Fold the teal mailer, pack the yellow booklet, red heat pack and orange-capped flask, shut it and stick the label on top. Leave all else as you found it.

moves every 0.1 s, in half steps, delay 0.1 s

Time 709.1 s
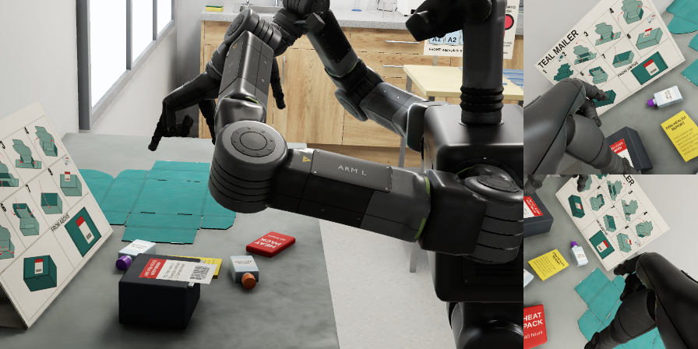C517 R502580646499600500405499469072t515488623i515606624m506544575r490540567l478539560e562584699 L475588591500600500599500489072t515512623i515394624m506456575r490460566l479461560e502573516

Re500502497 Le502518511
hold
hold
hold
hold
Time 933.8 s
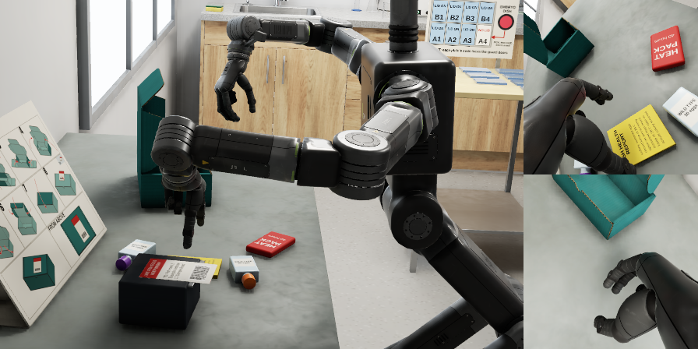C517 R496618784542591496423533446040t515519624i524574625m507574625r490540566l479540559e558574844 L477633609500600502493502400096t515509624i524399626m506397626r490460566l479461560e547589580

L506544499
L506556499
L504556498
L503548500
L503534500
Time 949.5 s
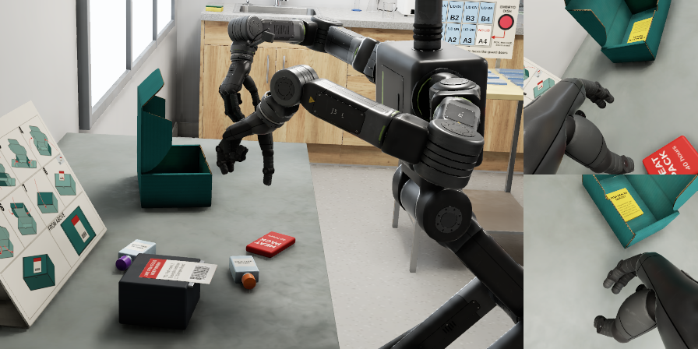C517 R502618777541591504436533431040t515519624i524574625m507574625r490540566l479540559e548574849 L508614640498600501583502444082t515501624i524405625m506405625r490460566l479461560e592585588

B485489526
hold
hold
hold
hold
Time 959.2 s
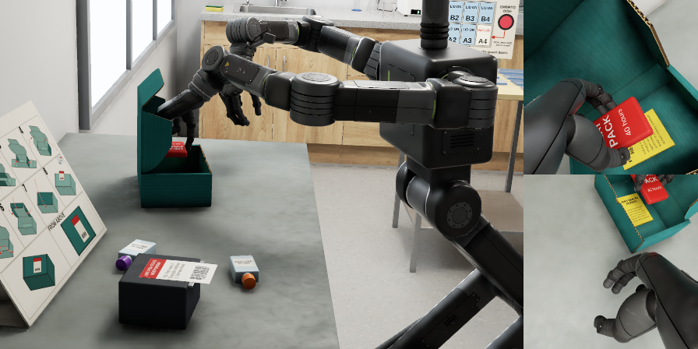C517 R501618776542591506439533428040t515519624i524574625m507574625r490540566l479540559e546574849 L457624719498600500598502517055t515489625i523419626m506419625r490458556l478458551e534581663

L505522496
L505544496
L503558495
L504562498
L504554498
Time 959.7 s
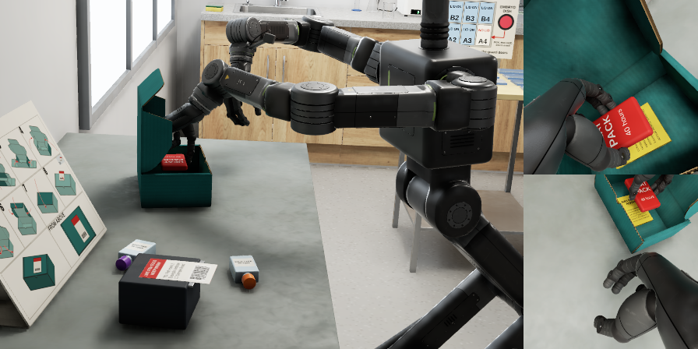C517 R501618776542591506439533428040t515519624i524574625m507574625r490540566l479540559e546574849 L457634719499600500598501517055t515489625i523419626m506419625r490458556l478458551e534585662

L503544500
L503536500e501516506
L503526500e501508506
L501516498
L502508497
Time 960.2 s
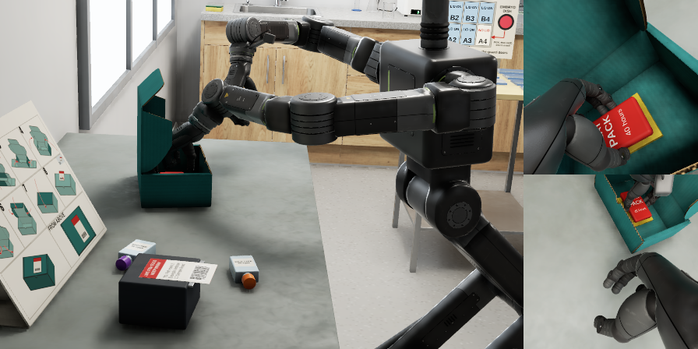C517 R501618776542591506439533428040t515519624i524574625m507574625r490540566l479540559e546574849 L457644719498600500598502517055t515489625i523419626m506419625r490458556l478458551e534591662

hold
hold
hold
Lt500482498i499509499m500508499r500499500
L503494500t500494500i500503500m500503500r500499500
Lt500501500i500499500m500499500r500501500
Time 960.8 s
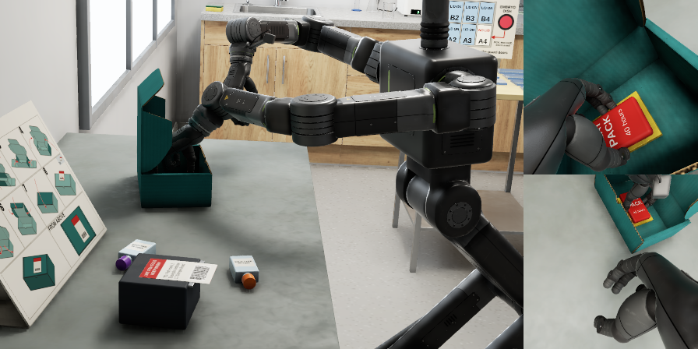C517 R501618776542591506439533428040t515519624i524574625m507574625r490540566l479540559e546574849 L457645719498600500598502517055t515489625i523419626m506419626r490457556l478458551e534591662

L502494501t500501500i500499500r500501500
L502494501t500501500i500498500m500498500
L501490498499500502500t500502500i500498500m500498500
L502474497t500505500i500494500m500495500r500500501l500501501
L502460497i500495500m500495500r500502503
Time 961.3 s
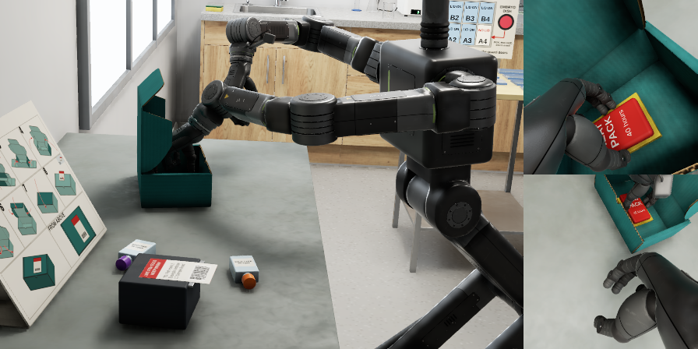C517 R501618776542591506439533428040t515519624i524574625m507574625r490540566l479540559e546574849 L457644719498600500598502517060t515492625i523417626m506416626r490458556l478458551e534591663

L503464500t500502500r500501506l501502505
Ll501501503
Lr500500503l501501505
Lr500500502l500501504
Lr500500502l500501504
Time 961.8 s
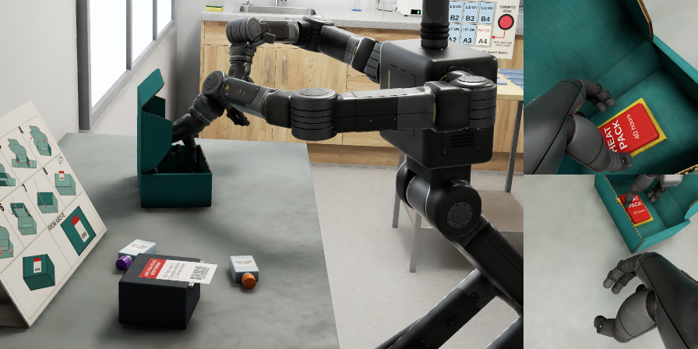C517 R501618776542591506439533428040t515519624i524574625m507574625r490540566l479540559e546574849 L457639719498600499598502517069t515495625i524412626m506412626r490459562l479460557e534588662

L504488498t500499500m500501500r500500503
L504472498t501492500i500503500m500505499r500500501l501500500
L516448499t500499500i500500499m500501500r500500502l501500500
L538428502t501491500i500505500m500504500r500500499l500500499
L560418496t500503500i500499500m500498500r500500501l500500501e505454462
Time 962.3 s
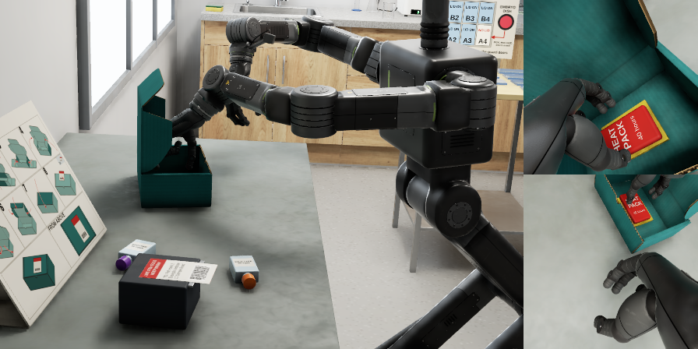C517 R501618776542591506439533428040t515519624i524574625m507574625r490540566l479540559e546574849 L458632719498600499598502517063t515491625i523413625m506414625r490460565l479461559e534584660

L574422486
L578438462
L579460438501498498500
L573476415
L570488402e542496397
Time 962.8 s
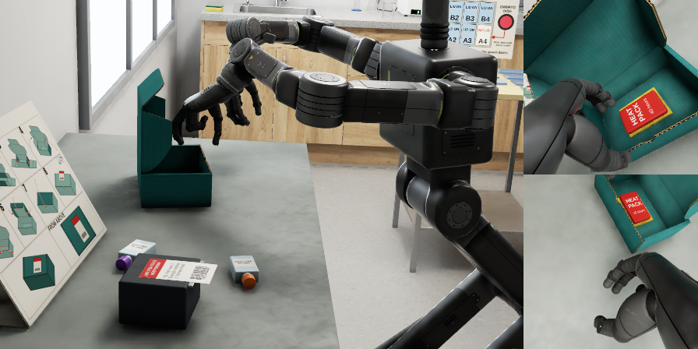C517 R501618776542591506439533428040t515519624i524574625m507574625r490540566l479540559e546574849 L475618711497600500598503518066t515494625i523413625m506413625r490460566l479461560e539578642

L564492396e550498396
L558494391e558500399
L547498389e563504405
L538500385e569506409
L528504382501500496500e573512415
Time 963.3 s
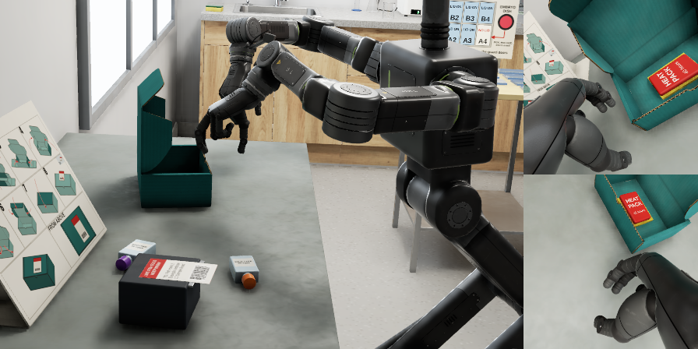C517 R501618776542591506439533428040t515519624i524574625m507574625r490540566l479540559e546574849 L488616689497600500598503518066t515494625i523413625m506413625r490460566l479461560e550578623

L523504379501498498500e577512423
L520504379501498498500e584506427
L520504379
L520504379
L520506379
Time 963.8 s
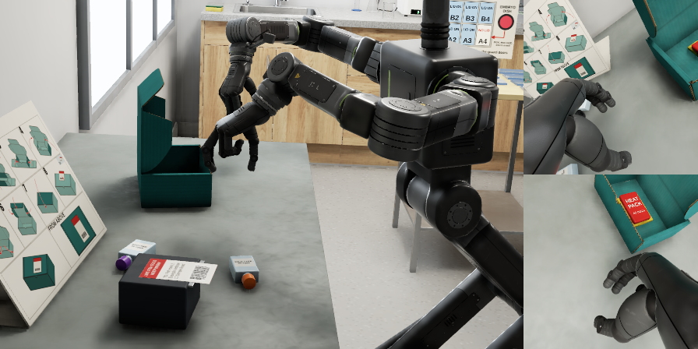C517 R501618776542591506439533428040t515519624i524574625m507574625r490540566l479540559e546574850 L494618657498600500598502519066t515494625i523413625m506413625r490460566l479461560e573581601

L518504378500498500500
L518504378
L517502380
L519504381500498500500e571498477
L519504381e564496482
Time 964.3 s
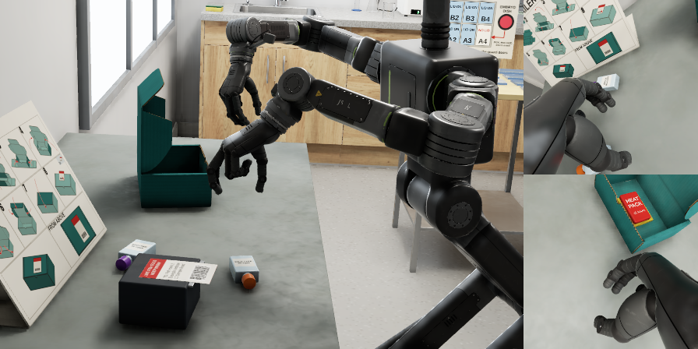C517 R501618776542591506439533428040t515519624i524574625m507574625r490540566l479540559e546574850 L498619631498600500598501520066t515494625i523413625m506413625r490460566l479461560e589583594

L519504381e559498486
L517516397500498500500
L511536422
L507548456
L504550481
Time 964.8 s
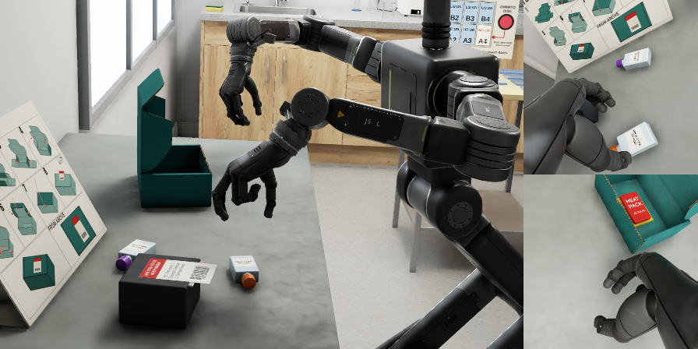C517 R501618776541591506439533428040t515519624i524574625m507574625r490540566l479540559e546574850 L502623605498600501598501521066t515494625i523413625m506413625r490460566l479461560e602583591

L502536497
hold
hold
hold
hold
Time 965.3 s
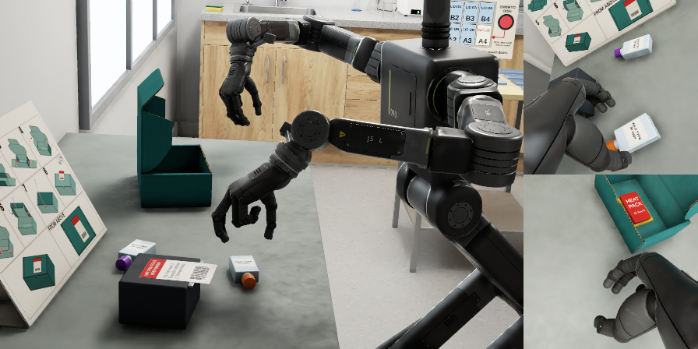C517 R501618776541591506439533428040t515519624i524574625m507574625r490540566l479540559e546574849 L502630602498600500598501521066t515494625i523413625m506413625r490460566l479461560e604585591

hold
L499498502
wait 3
L500510503499496502500
L500526503499490502500
L499546504500482500500
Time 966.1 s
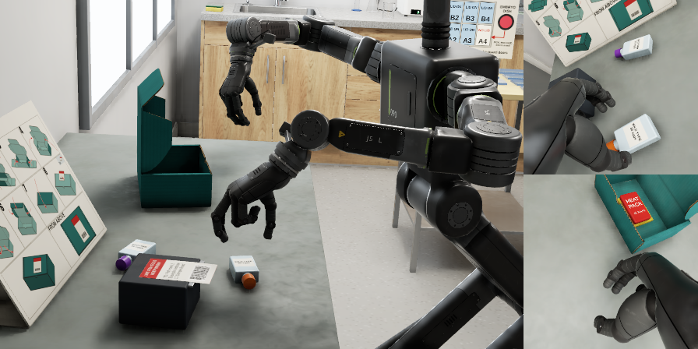C517 R501618776541591506439533428040t515519624i524574625m507574625r490540566l479540559e546574849 L502631602498600500598502522066t515494625i523413625m506413625r490460566l479461560e603585591

L498558503500480500500
L498558503500484500500
L499552502
L500538500
L500526500
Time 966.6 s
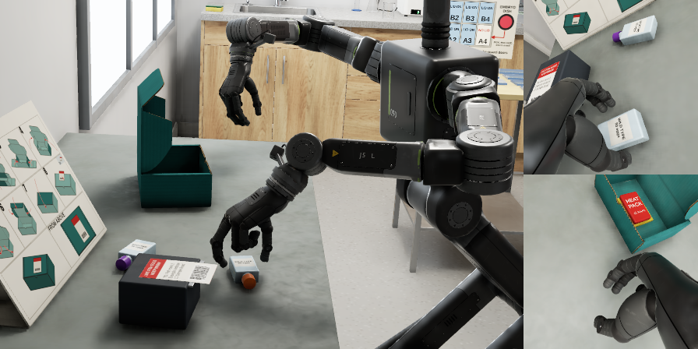C517 R501618776542591506439533428040t515519624i524574625m507574625r490540566l479540559e546574849 L501645603498600500594502534066t515494625i523413625m506413625r490460566l479461560e601590591

L502512501
hold
hold
hold
Lt500496500i500505500m500505500
hold
